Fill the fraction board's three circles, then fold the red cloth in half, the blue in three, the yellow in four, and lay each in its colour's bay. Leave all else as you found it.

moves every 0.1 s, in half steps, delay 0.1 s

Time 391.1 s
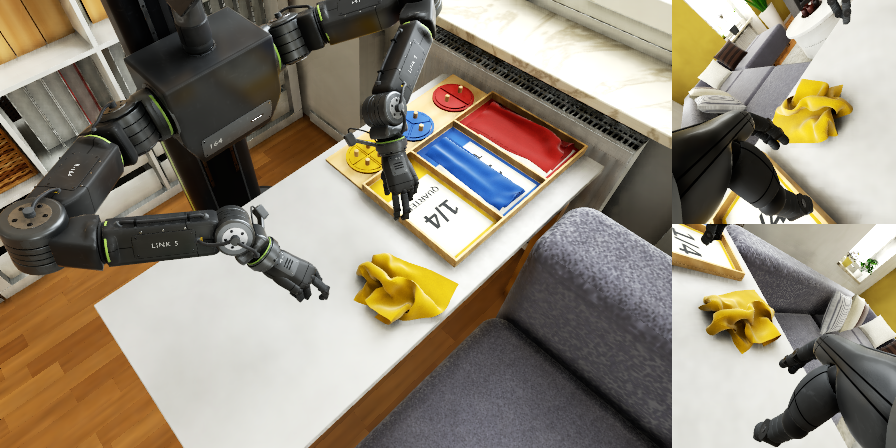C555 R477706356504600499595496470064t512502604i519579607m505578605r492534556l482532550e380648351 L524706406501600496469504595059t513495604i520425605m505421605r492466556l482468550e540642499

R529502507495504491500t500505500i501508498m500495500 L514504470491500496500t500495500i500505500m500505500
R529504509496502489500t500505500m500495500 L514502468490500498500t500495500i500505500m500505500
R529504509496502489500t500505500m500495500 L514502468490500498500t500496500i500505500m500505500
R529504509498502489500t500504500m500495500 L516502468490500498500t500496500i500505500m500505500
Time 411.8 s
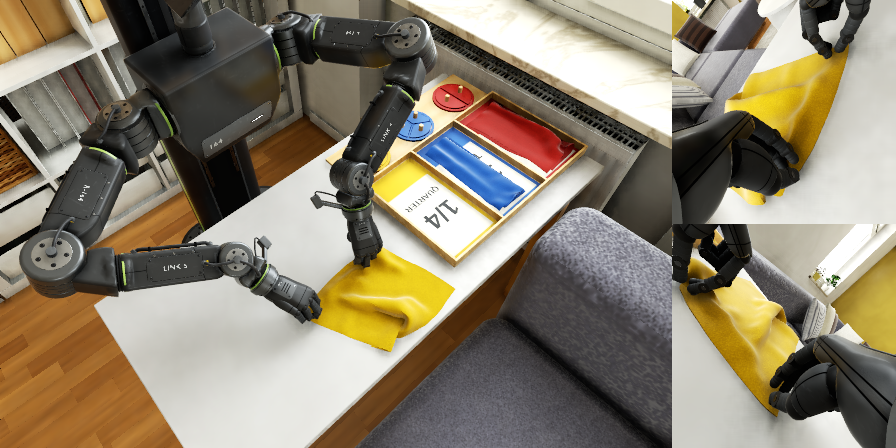C555 R478728354524597490590474464002t513532604i520547605m505547606r492534556l482533550e377667349 L503728386496599514470486594002t513468604i520454605m505453605r492466556l482467550e533650463

R490504510 L492498511502494500500
R487504516502502500500 L487498514502492500500
R485504518502504502500t500496502 L485500516502490500500
R482506519 L485500516500490500500
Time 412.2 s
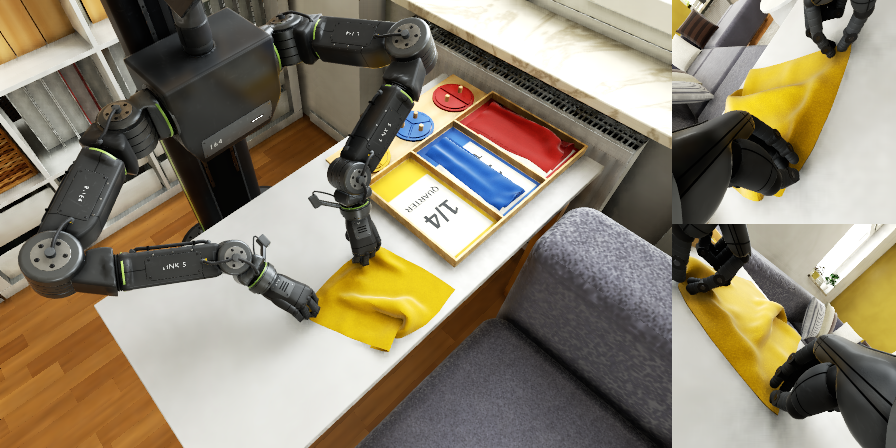C555 R477728355524597490589474463001t513534604i520547605m505547606r492534556l482533550e376668350 L503728387495599514468485593002t513468604i520454605m505453605r492466556l482467550e533650463

R482506519 L485498516500490500500
R482508519502504502500t500493502 L485500518500490500500
R482508521 L485500518502490500500
R480508521502504502500t500490502 L485500518502490502500
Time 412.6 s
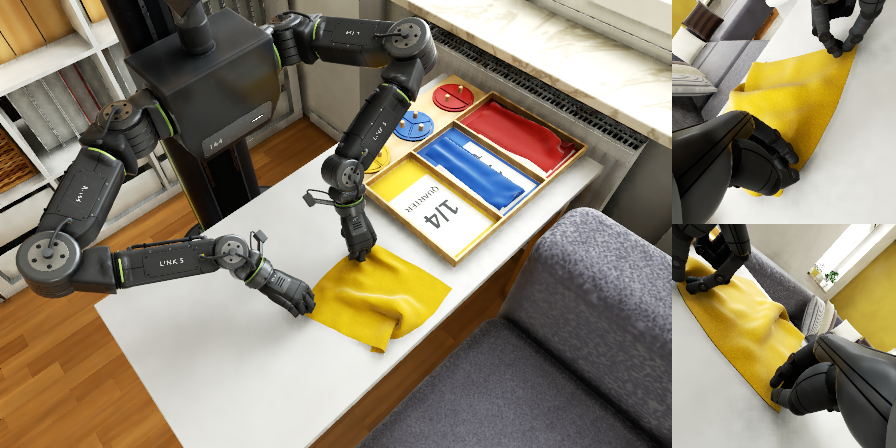C555 R474729358523597490589475461000t512536604i520547605m505547606r492534556l482533550e375668350 L500728390494599514462485591002t513468604i520454605m505453605r492466556l482467550e533650463

R480508521502504502500 L483498517502490502500
R480508519t501488503 L483498517502490502500
R482508519502504502500t501487503 L485498518502490500500
R482508521502504502500t501486503 L485498518502490500500
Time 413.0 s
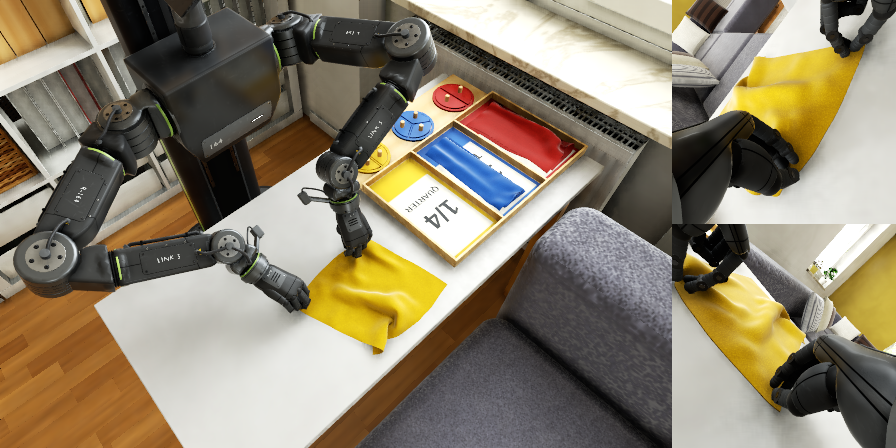C555 R471729361522597490588476459000t512537603i520547605m505547606r492534556l482533550e373669350 L498728393493599514457484589002t513468604i520454605m505453605r492466556l482467550e533650462

R480508521502504502500t501485503 L485500516500490500500
R480508521502504502500t501484504 L483500515500490500500
R480508521t501484504 L483500517502490500500
R480508521502504502500t501483504 L483500517502490500500
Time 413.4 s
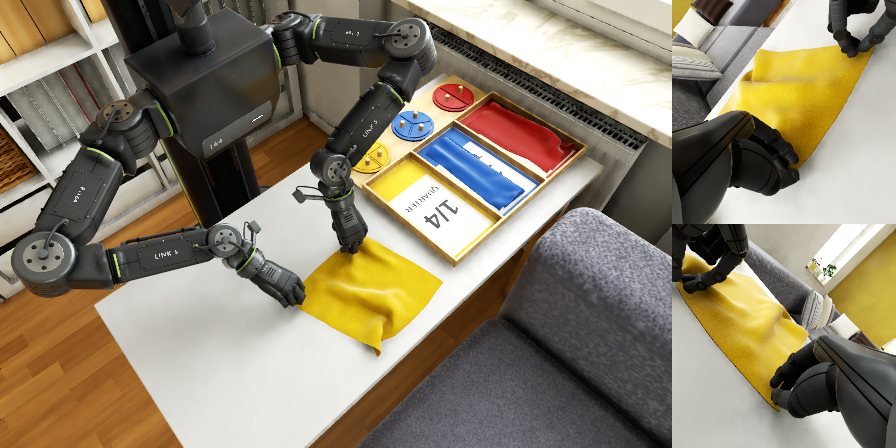C555 R469729363521597490587477457000t513536603i520547605m505547606r492534556l482533550e372670351 L495728395492599514453484587002t513468604i520454605m505453605r492466556l482467550e533650462

R480510521501504504500t501483504 L483500517502490500500
R480510521t501482504 L485502518502490500500
R480510521501504504500 L485502518502490500500
R480508521t501481504 L485502518502490500500
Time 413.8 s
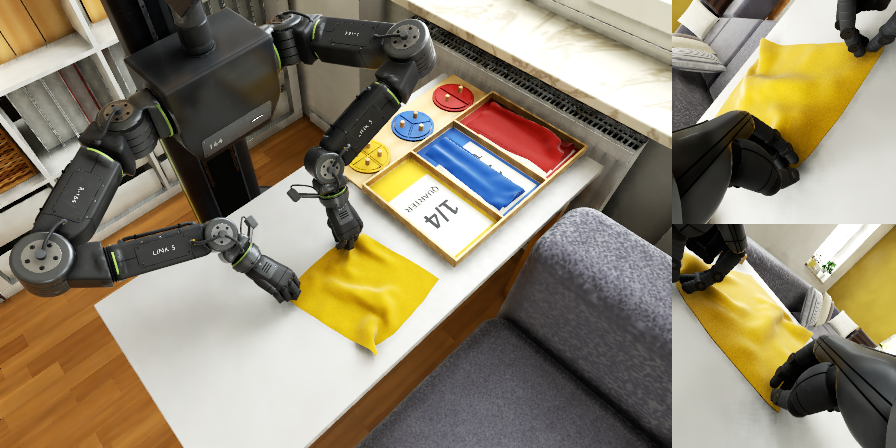C555 R466729366520597490587478455000t513536603i520547605m505547606r492534556l482533550e370670351 L493728397491598515448483584002t513468604i520454605m505453605r492466556l482467550e533650461

R480508521502504502500 L483500517500490500500
R480510521502504502500t501480503 L485500516500490500500i499499500
R480510521502504502500 L485498516502490502500
R480510521502504502500t502480503 L485498516502490502500
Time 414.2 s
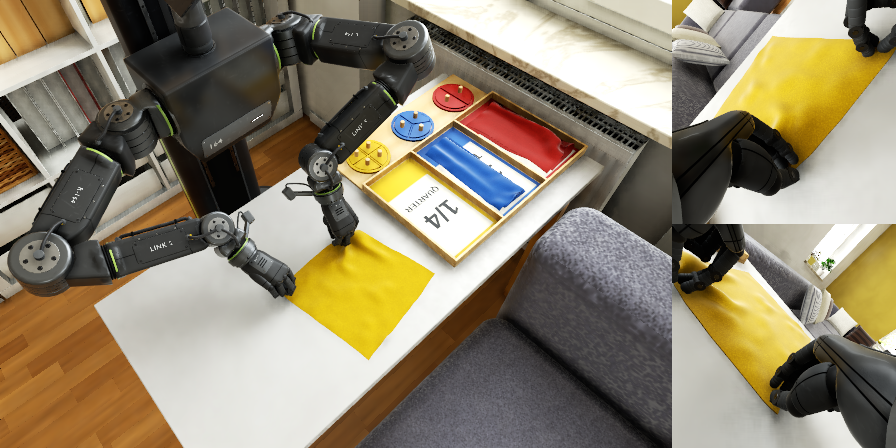C555 R464729369519598490586478454000t513534604i520547605m505547606r492534556l482533550e369671351 L490728400490598514444482581002t513468604i520453605m505453605r492466556l482467550e532650461

R480508521502504502500 L485498518502490502500
R480508521 L485498518502490500500
R480508521501504504500 L485498516502490500500
R483510517 L485498514500492500500
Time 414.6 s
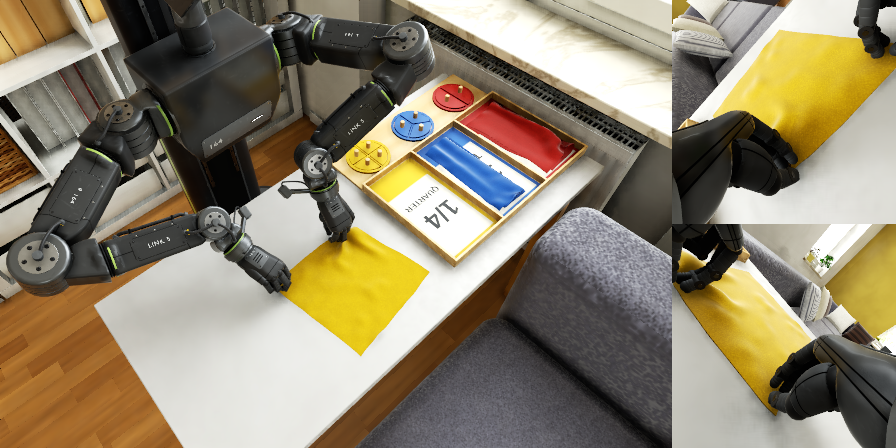C555 R461728371518598490585479452002t514532604i520547605m505547606r492534556l482533550e368671352 L488728402488598515440481578003t513468604i519453605m505453605r492466556l482467550e532650460

R485508514t500483503 L488500510500494500500i501500500
R490508510502502502500 L492500509500496500500
hold
Rt500484503
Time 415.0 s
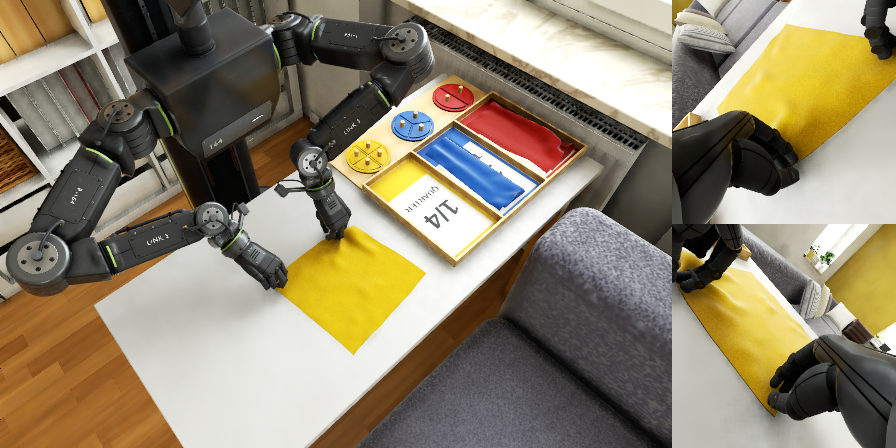C555 R459728373517598490585480451004t514531604i520547605m505547606r492534556l482533550e368672352 L487728404488598515437481575003t513468604i520453605m505453605r492466556l482467550e532651459

Rt500485503
hold
Rt499486502
hold
L500498502
Rt499486502 L498494502e493486495
Rt499487502 L497486504e494476499
L495476505
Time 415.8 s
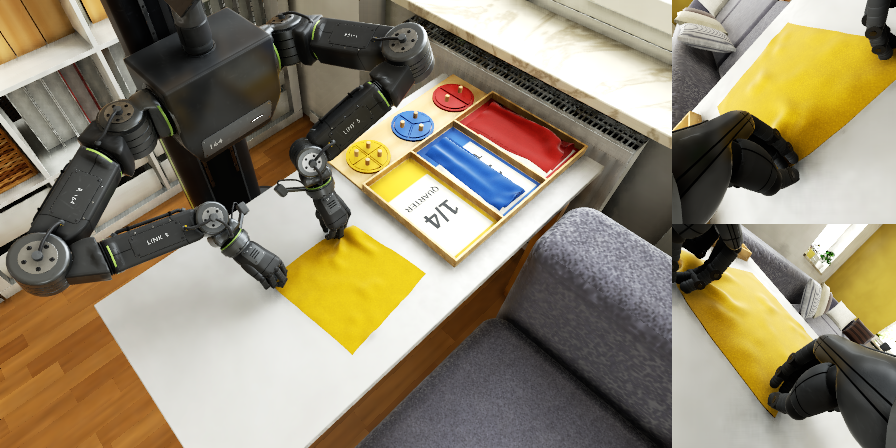C555 R459728373517598491585481450004t513531604i520547605m505547606r492534556l482533550e368672352 L486728404488598515437481575003t513468604i520453605m505453605r492466556l482467550e531650459

R496508501 L495466505
Rt499488503 L497460508
L502462511500506500500
R498506502 L510468514500514500500
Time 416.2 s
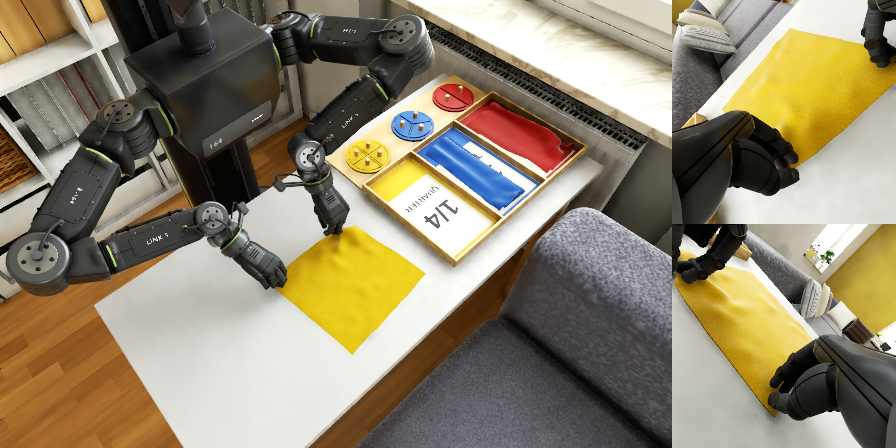C555 R459728373517598491585481450003t513531604i520547605m505547606r492534556l482533550e368672352 L486724404488598514437481575003t513468604i520453605m505453605r492466556l482467550e531646460

Rt499488502 L521476518500524500500
L535484522500532500500
L544490526498540500500
L550494529498544500500e530496583
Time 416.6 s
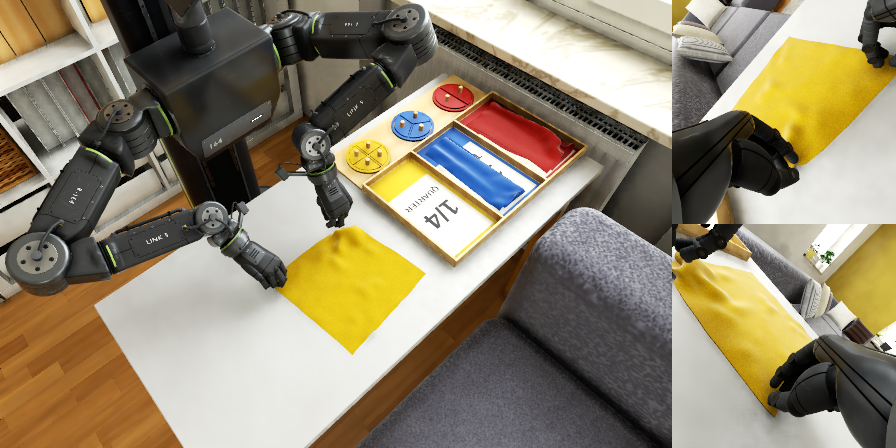C555 R459728373517598491585481450003t513531605i520547605m505547606r492534556l482533550e368672352 L488720407489598516445481581003t513468604i520453605m505453605r492466556l482467550e533644466

Rt498489502 L552494530498544500500
L550494529498544498500
Rt498489501 L542496524498538498500
L533496518498530498500
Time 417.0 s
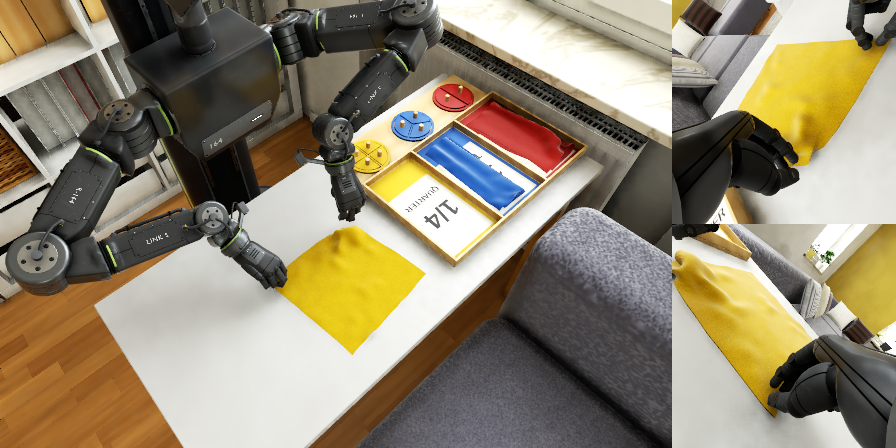C555 R459728374517598491585481450003t513531605i520547605m505547606r492534556l482533550e368671352 L496719411493598517465482592003t513468604i520453605m505453605r492466556l482467550e538643478

Rt499490501 L522498512500520500500
hold
hold
Rt499491502
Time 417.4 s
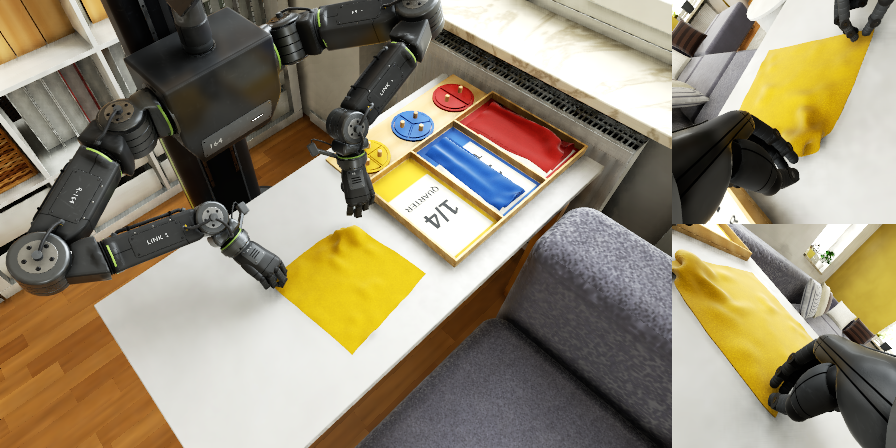C555 R459728374517598491585481450004t513531604i520547605m505547606r492534556l482533550e368672352 L501718413496598517477483596003t513468604i520453605m505453605r492466556l482467550e539644485

Rt499492502 L500500502
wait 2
Rt499493502 L496502499500498500500
L492502497500496500500
L486506489500492500500
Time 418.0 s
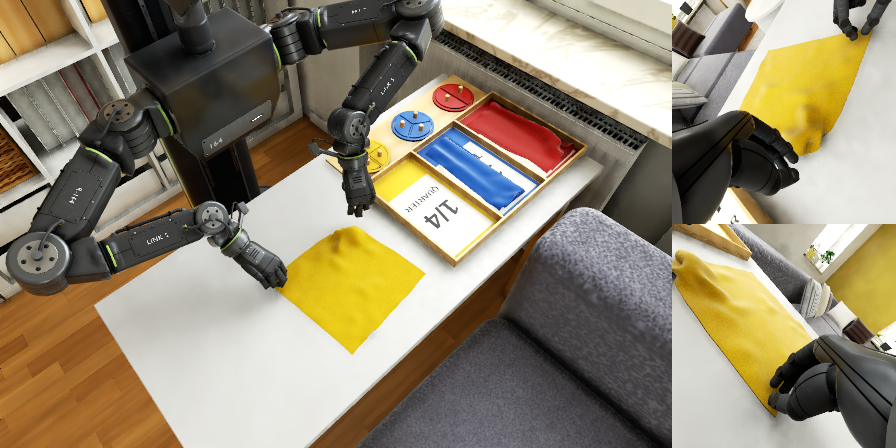C555 R459728374517598491585481450003t513531604i520547605m505547606r492534556l482533550e368672352 L501718414496598517478482596003t513468604i520453605m505453605r492466556l482467550e539644486

Rt499493502 L480508484500488500500
L475512481500484500500
Rt499493502 L471514481498482500500
L475516483498484500500
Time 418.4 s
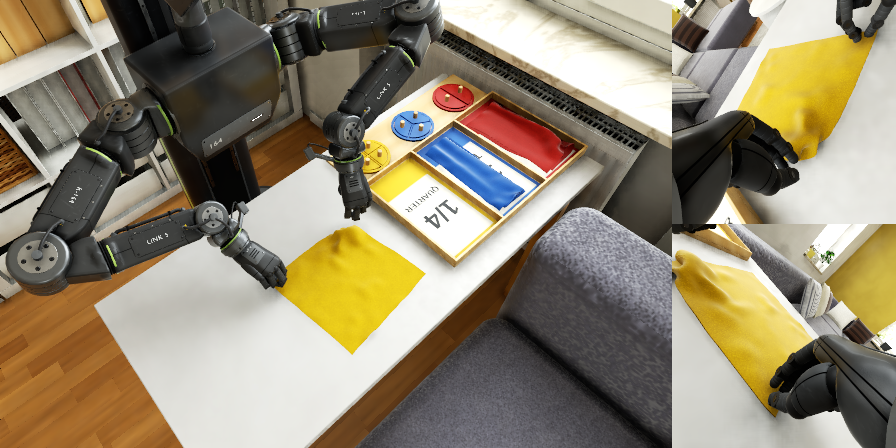C555 R459728374517598491585481450003t513532605i520547605m505547606r492534556l482533550e368672352 L498720412495598517473482595003t513468604i520453605m505453605r492466556l482467550e539644481

L478518486498488500500
Rt499493501 L486520489500492500500
L491520494
L496522497
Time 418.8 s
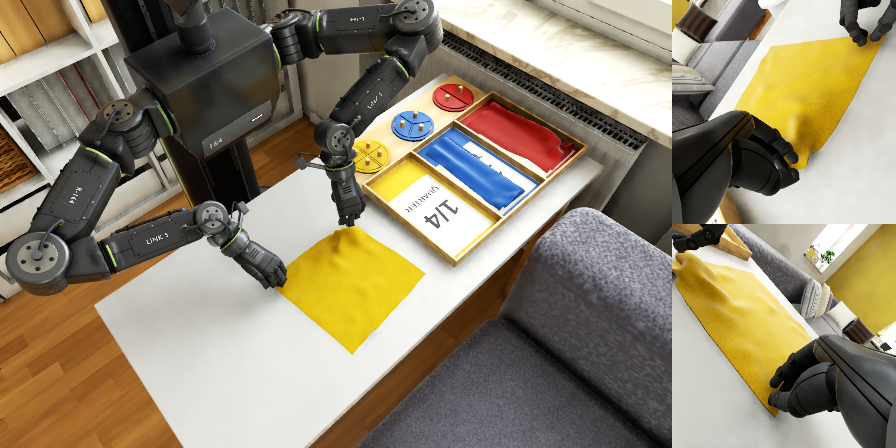C555 R459728374517598491585481450003t513532605i520547605m505547606r492534556l482533550e368671352 L495722409494599516466483592003t513468604i520453605m505453605r492466556l482467550e538646475

L500522500e498508489
Rt498494502 L500522500
L500520502
L498516502
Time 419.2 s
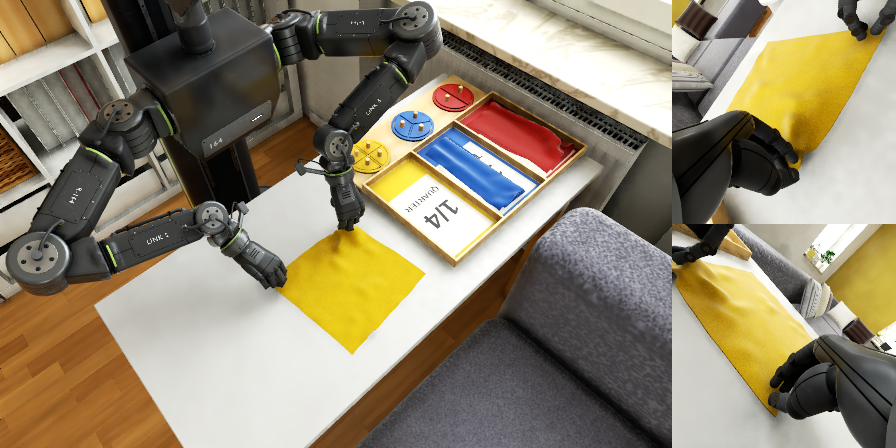C555 R459728374517598491585481450003t513532604i520547605m505547606r492534556l482533550e368672352 L495726409494598516465482592003t513468604i520453605m505453605r492466556l482467550e537648474

L500512502
hold
Rt499493501
L500500500
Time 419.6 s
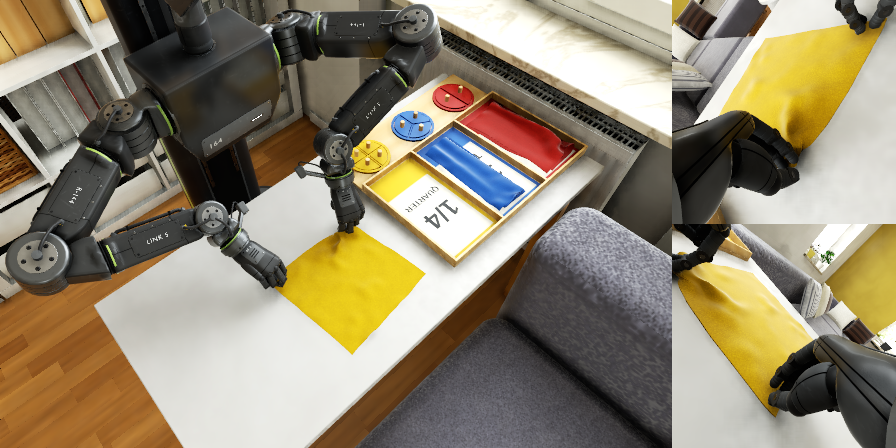C555 R459728374517598491585481450002t513532605i520547605m505547606r492534556l482533550e368671352 L495728409494598516465482592003t513468604i520453605m505453605r492466556l482467550e537649473

hold
Rt498493501 Li499500500
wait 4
Rt498494501 L498502502
Li501500500
hold
L500500500
hold
L500500500
L500500502500496500500
L497500504500494500500
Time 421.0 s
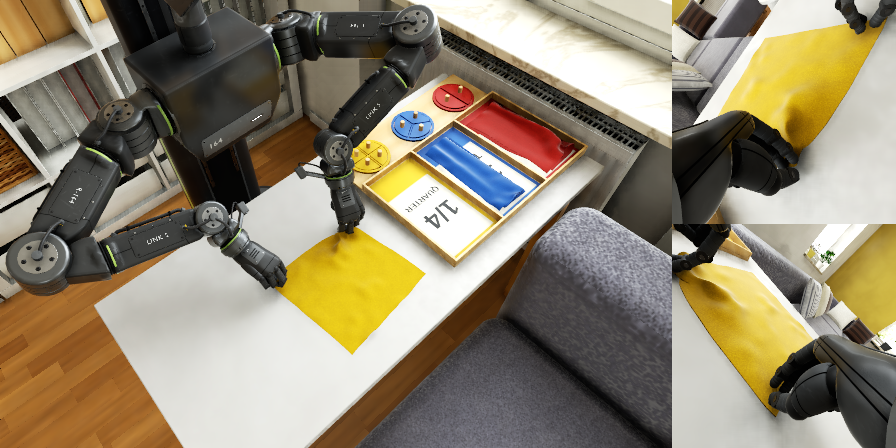C555 R459728374517598491585481450003t513532604i520547605m505547606r492534556l482533550e368672352 L495728409494598516465483592002t513468604i520453605m505453605r492466556l482467550e537649473

L495500505500490500500
Rt498495501 L493502507500486500500
L492502511502482500500
L492500511502480500500
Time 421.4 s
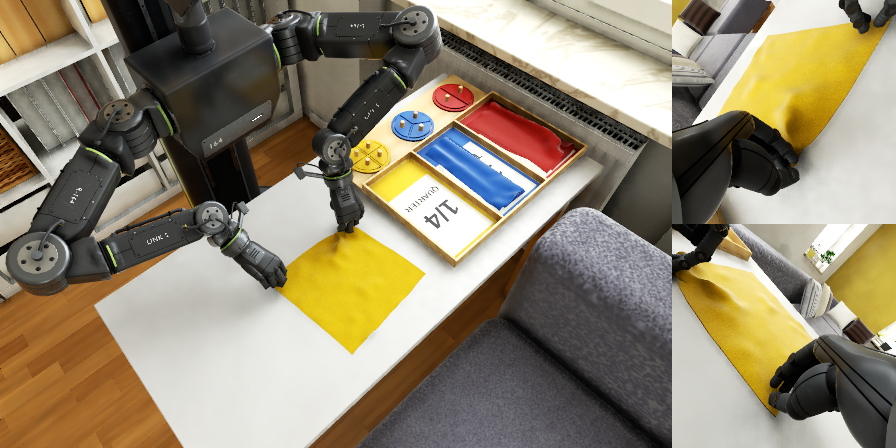C555 R459728374517598491585481450003t513532604i520547605m505547606r492534556l482533550e368672352 L494728409493598516461483590002t513468604i520453605m505453605r492466556l482467550e537650472

Rt498495502 L492500513502478500500i499500500
L492500513502478500500
L492502513502478500500
L492502511502478500500
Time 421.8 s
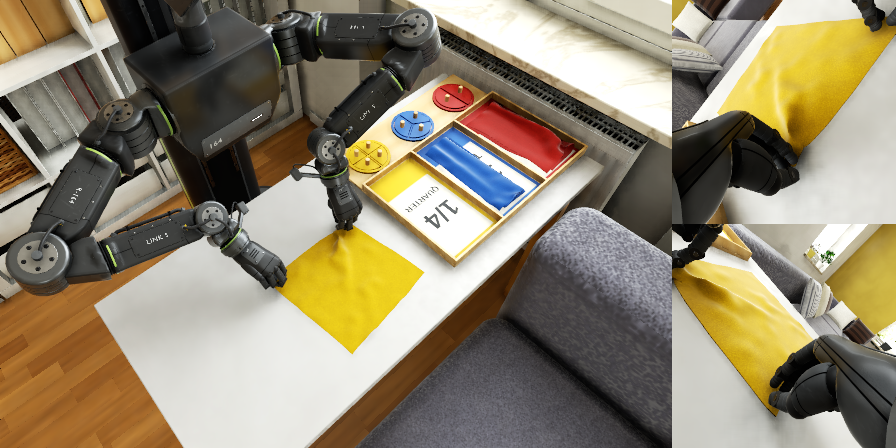C555 R459728374517598491585481450002t513532604i520547605m505547606r492534556l482533550e368672352 L493728411491598516453482586002t513468604i520453605m505453605r492466556l482467550e537650471

L490502510502478502500i500499500
L490500510502478502500
Rt498494501 L492500513502478500500
L492500513502478500500i501499501
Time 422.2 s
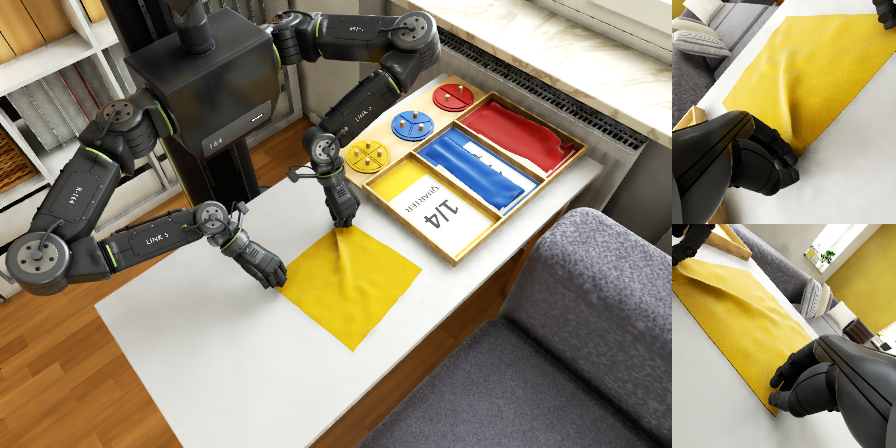C555 R459728374517598491585481450002t513532605i520547605m505547606r492534556l482533550e368672352 L491728412488598515442481579002t513468604i519453605m505453605r492466556l482467550e537651469

L492502513502478500500
L492502511502480500500
Rt498494501 L492502509502484500500
L495502507500488500500
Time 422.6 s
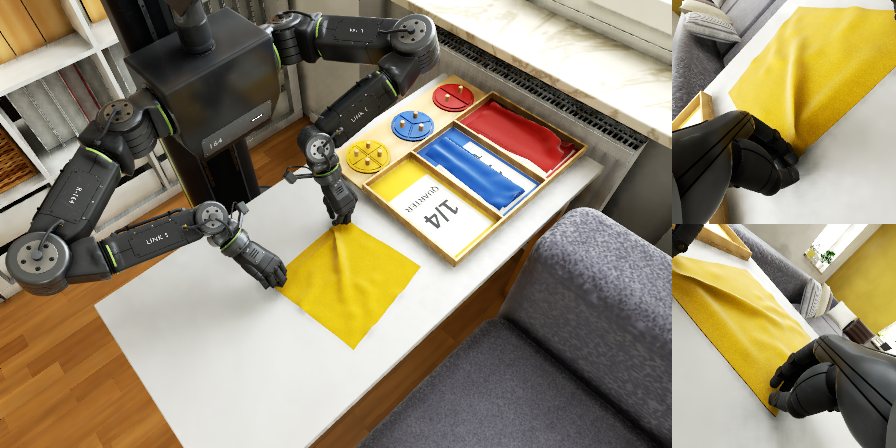C555 R459728374517598491585481450002t513532604i520547605m505547606r492534556l482533550e368672352 L490728414487598515434480573003t513468604i520453606m505453605r492466556l482467550e536652468

hold
L497502504500496500500
hold
Li500499500
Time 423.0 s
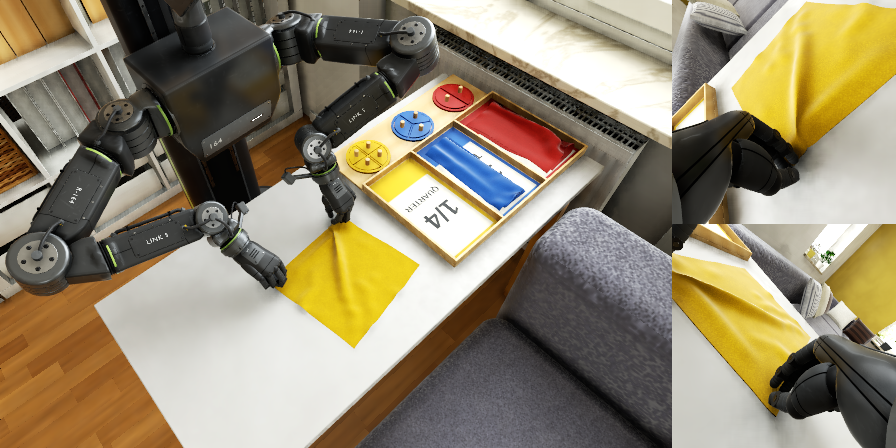C555 R459728374517598491585481450002t513532604i520547605m505547606r492534556l482533550e368672352 L490728415485598514429480568002t513468604i520453606m505453605r492466556l482467550e536652467

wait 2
L500496502e498492500
L500492502e494482497
L499484504e496470501
L499478506e497464506
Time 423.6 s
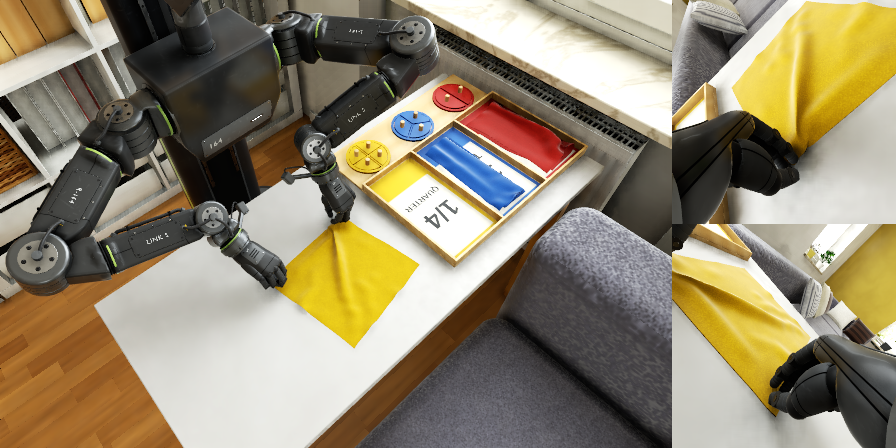C555 R459728374517598491585481450003t513532604i520547605m505547606r492534556l482533550e368672352 L489728415485598514429480568003t513468604i520453605m505453605r492466556l482467550e535651467

L499470508e498472510
L498468510500502500500i500501500e503482517
L502468511500508500500
L506474509500516500500
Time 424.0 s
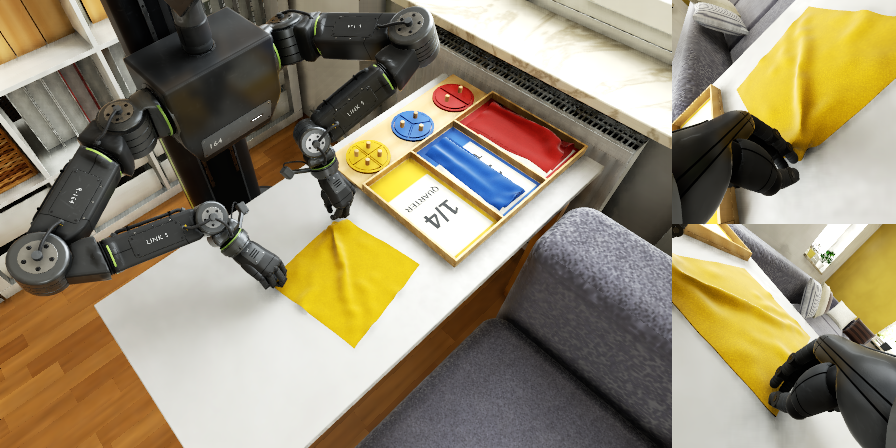C555 R459728374517598491585481450003t513532604i520547605m505547606r492534556l482533550e368672352 L489724416485598514429480568003t513468604i520453606m505453605r492466556l482467550e535647468

L512480510498526500500
L516486513498534500500
L520492514498540500500
L520494514498544500500
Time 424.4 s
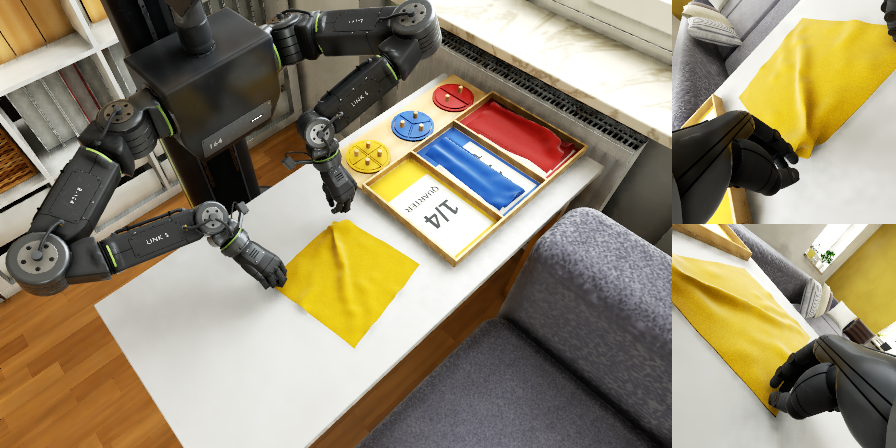C555 R459728374517598491585481450003t513532604i520547605m505547606r492534556l482533550e368672352 L491721417487598515437480575002t513468604i520453606m505453605r492466556l482467550e537646473

L522494514498546498500
L522494514498546498500
L522494514498546498500e510496557
L520494512498542500500e507496552
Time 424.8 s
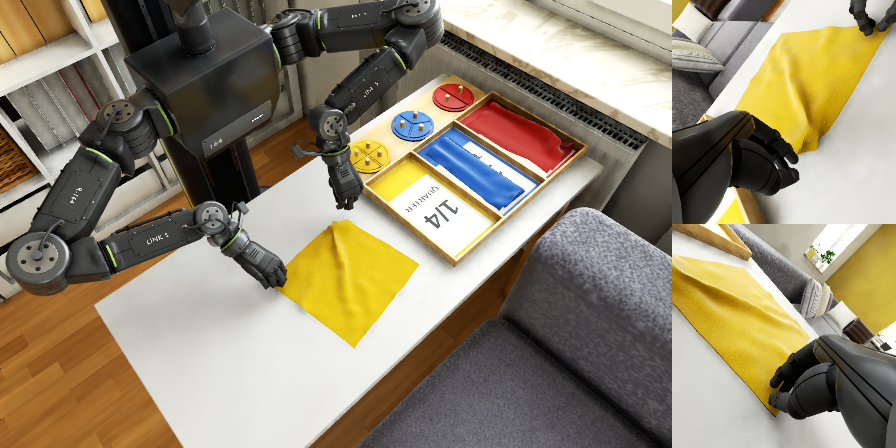C555 R459728374517598491585481450003t513532604i520547605m505547606r492534556l482533550e368672352 L494720419491598517454481587002t513468604i520453606m505453605r492466556l482467550e539646482

L517496509498534500500e505496541
L511498508498526500500
L507498505
hold
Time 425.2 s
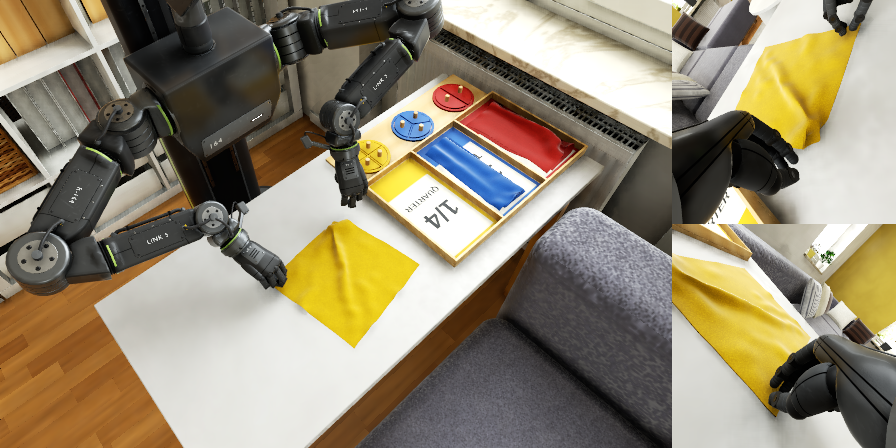C555 R459728374517598491585481450003t513532604i520547605m505547606r492534556l482533550e368672352 L497719421495598517475482595002t513468604i520453606m505453605r492466556l482467550e540645489

hold
Rt498495501
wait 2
R498504500t498488502i500506500m500506500 Lt500506500i500494500m500494500
R498502500500500502500t498481501i500512500m500511499 L500498498t500512500i500488500m500489500
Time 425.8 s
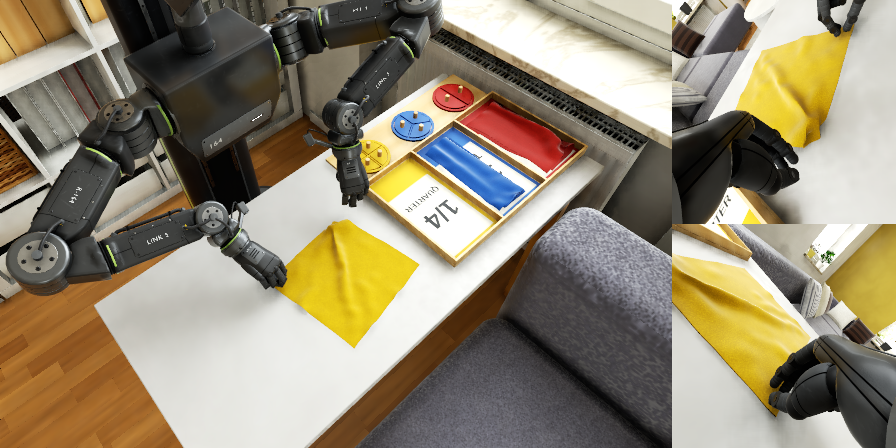C555 R459728374517598491585481450003t513532604i520547605m505547606r492534556l482533550e368672352 L498719421496598517478483596002t513468604i520453606m505453605r492466556l482467550e540645491

R498498500501500504500t498472500i500515500m500516500 L501498496t500516500i500486500m500485500
R498494500t499466498i500517500m500517500 L501496492t500518500i500483500m500483500
R500490500503502507500t500468497i500512500m500512500 L504496491i500487500
R502488498503504507500t501475497i500507500 L504496489498496500500m500493500
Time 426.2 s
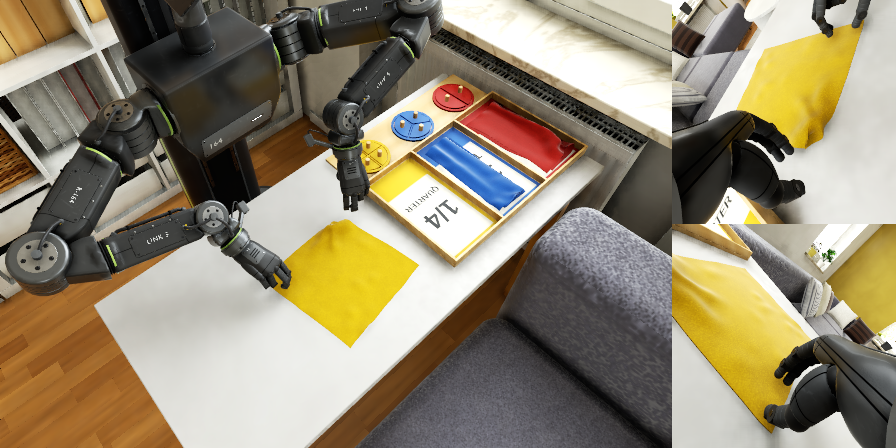C555 R459728373515598491585482450037t511514604i520563605m505564606r492534556l482533550e368671352 L498719421496598517478482596034t512484604i520438606m505437605r492466556l482467550e540645491

R511486494503504507500 L507496483496490499500
R518484491503504505500t501506501m500501500 L510496479494484499500
R527484486503504505500t501515503 L513496474494478499500
R531486483503506505500t500515502 L516496468492474497500
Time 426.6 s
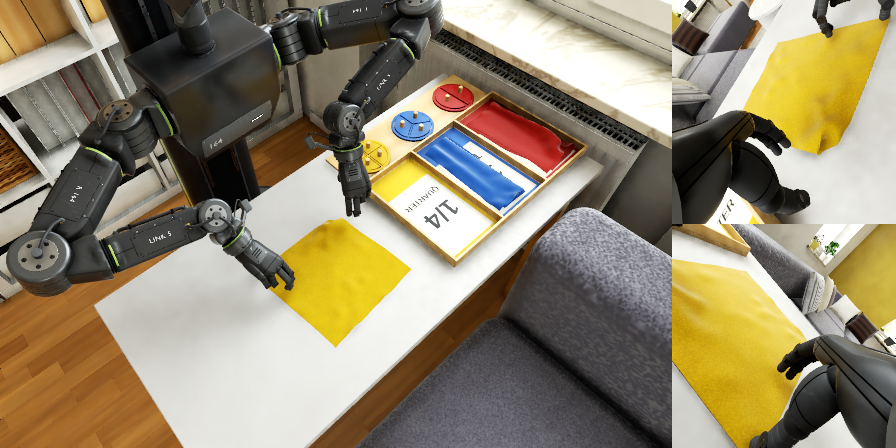C555 R460726373512599493585486448065t512492602i520570605m505570605r492534556l482533550e370669351 L499718418496599516474484595049t512491604i520430606m505430605r492466556l482467550e540645489

R534486482503506505500t500510501 L516496466491472496500
R536486482503506505500 L517498464491470496500
R536486482503506505500 L517498464491468496500e496502467
R536486482503506505500 L517498464491468496500e494500464
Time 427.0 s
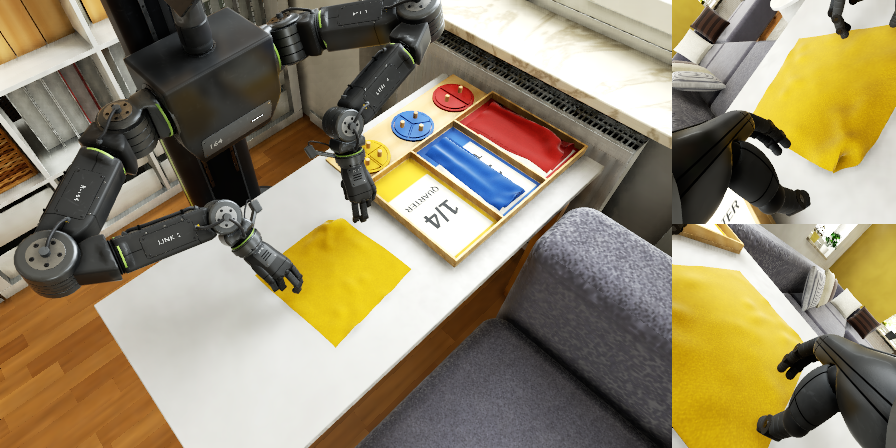C555 R465724370509599495583489446050t512508605i520570605m505570605r492534556l482533550e375668350 L502718413495599511461488591049t512491604i520430606m505430605r492466556l482467550e540646485

R536486480501506504500 L517498464491468496500
R536486482501506504500 L515498464491468496500
R536486482503506505500 L517498464491468496500
R536486482503506505500 L516498466491468496500
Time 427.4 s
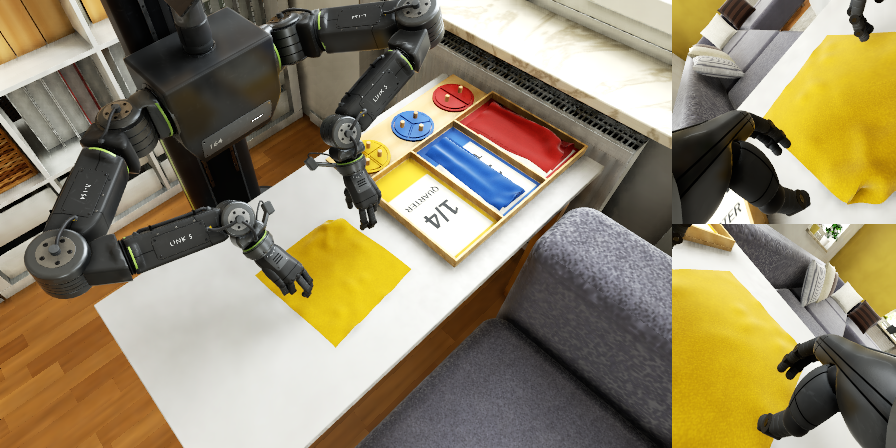C555 R470722367507600496582492443049t513508605i520570605m505570605r492534556l482533550e381666349 L504718408495600507448492585049t512491604i520430606m505430605r492466556l482467550e539646480

R536486480503506505500e537484496 L516498466489468496500
R536486480501506504500 L514496466489470496500e485490461
R534486482502506502500 L514496466491470496500e481480458
R531486483502506502500 L514496468491472496500e481478460
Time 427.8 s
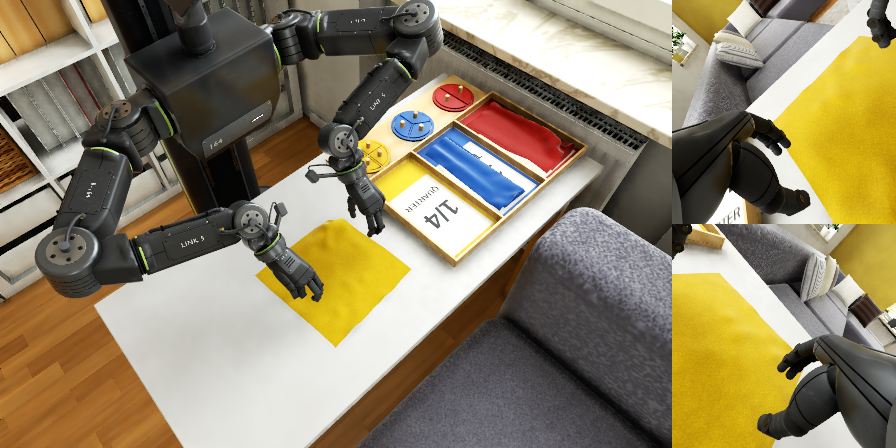C555 R476720364503600498580496440049t513508605i520570605m505570605r492534556l482533550e387664348 L507718401496600500432498574049t512492604i520430606m505430605r492466556l482467550e537647475

R525488486502506502500 L511498473492478499500e482482466
R518492491502504502500 L507498481494484499500e485486473
L506498489496490499500e491488484
R504496499 L503498496
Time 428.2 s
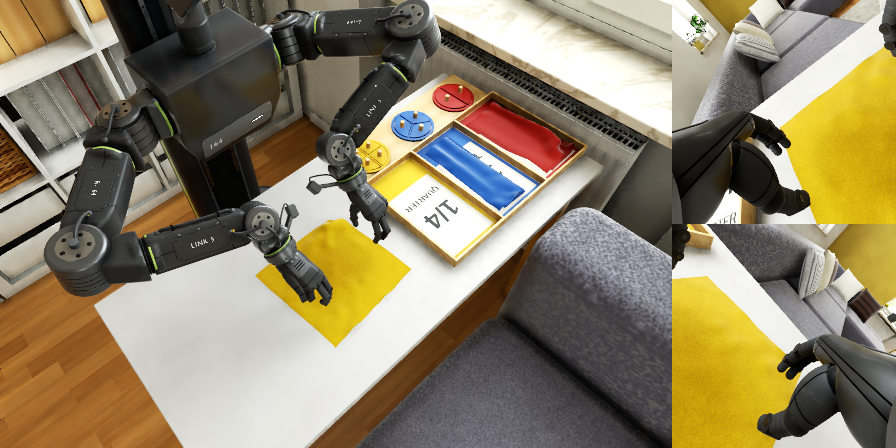C555 R480719361502600499578498438049t513508605i520570605m505570605r492534556l482533550e391663348 L509718397498600496424501564049t512492604i520430606m505430605r492466556l482467550e535644469

R502498500
hold
hold
hold
hold
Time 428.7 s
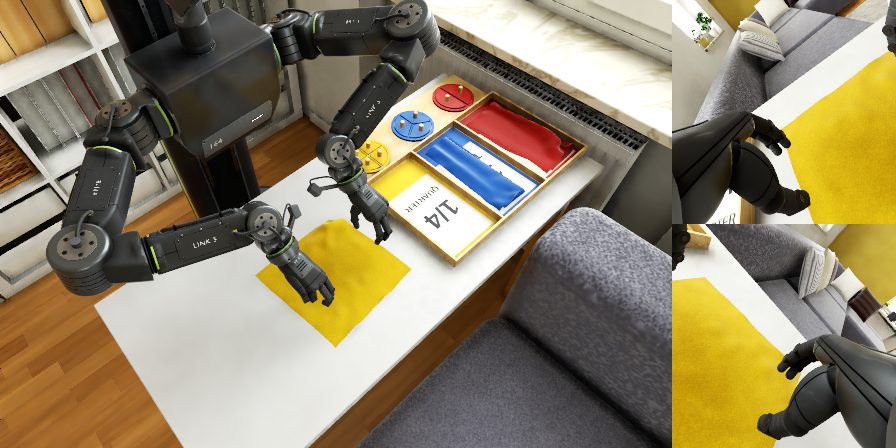C555 R481719361501600499578498438049t513508605i520570605m505570605r492534556l482533550e392663348 L509717396498600495422502563049t512492604i520430606m505430605r492466556l482467550e534643468

R496500501 L498502502
R493502503500502500500 L496504501500502498500
R487508504500504500500 L494510501502504498500
R483512505500506500500 L492514501502506498500
R477516506500508500500 L490520498502506498500
R475518506500508500500 L488522498502508498500
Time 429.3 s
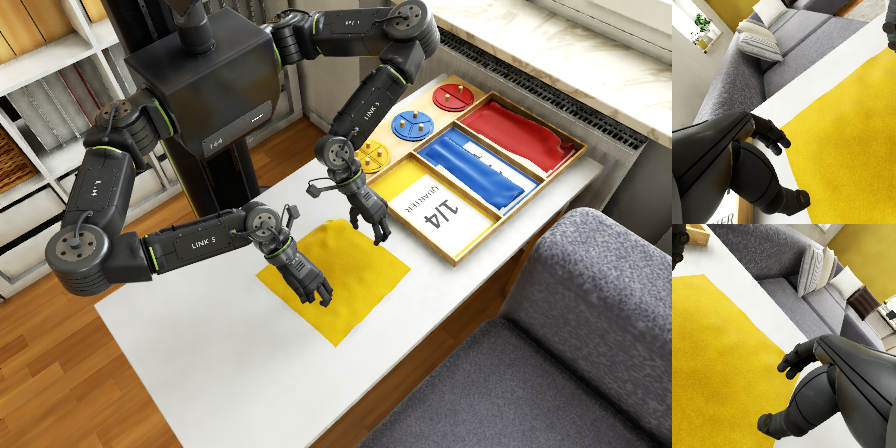C555 R479719361501600499577498436049t513508605i520570605m505570605r492534556l482533550e391663348 L509719396499600495423502564049t512492604i520430606m505430605r492466556l482467550e534643467

R473520505500508500500 L486522500503508496500
R475520504500508500500 L486522500503508496500
R479520504 L488522500
R483518505500506500500 L492522501502504498500
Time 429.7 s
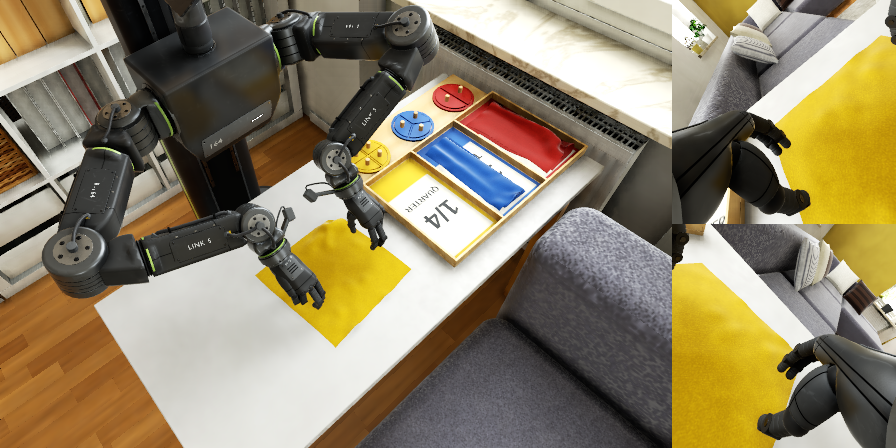C555 R476722362502600499574498433049t513508605i520570605m505570605r492534556l482533550e388665348 L507722395500600497426502567049t512492604i520430606m505430605r492466556l482467550e533645465

R489518504 L496520501
R493516503 L498518502500502500500
R496516501 L498516502
R498514502 L500514502
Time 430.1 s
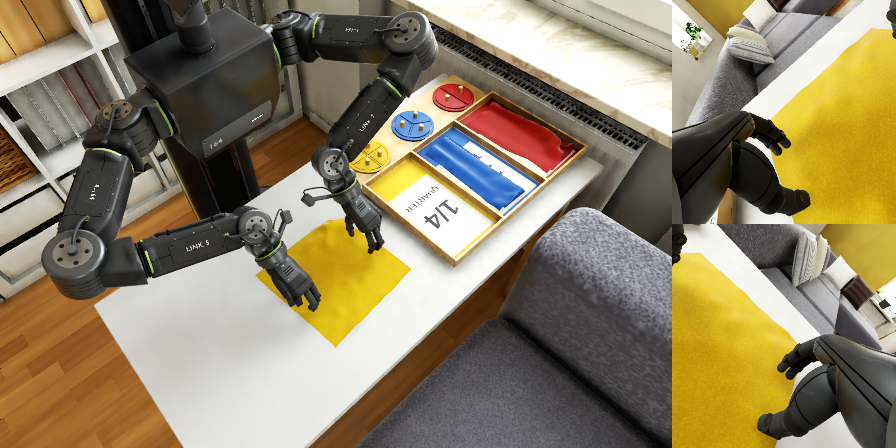C555 R474725362502600499573498431049t513508605i520570605m505570605r492534556l482533550e387667349 L506726395501600498427502568049t512492604i520430606m505430605r492466556l482467550e533647463

R500512502 L500510502
R500508502 L500508502
hold
hold
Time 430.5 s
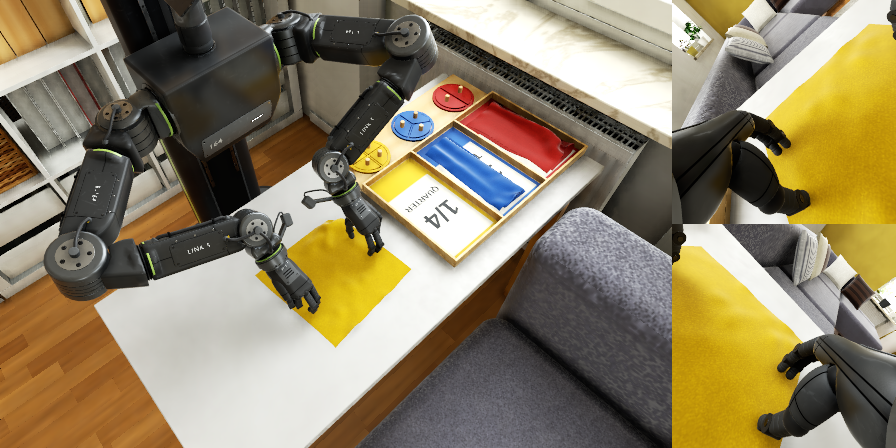C555 R474728362501600499573498431049t513508605i520570605m505570605r492534556l482533550e387668349 L506728395500600498427502568049t512492604i520430606m505430605r492466556l482467550e533649463

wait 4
R502498502
hold
hold
hold
